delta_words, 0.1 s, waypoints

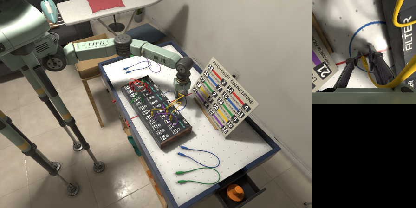R 144 876 748, 0 100 0, -99 0 -16, 26. Base. Camera 1660, 0 78 63, 100 0 0

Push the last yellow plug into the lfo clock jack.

R up 40 ccw 1 B500500500
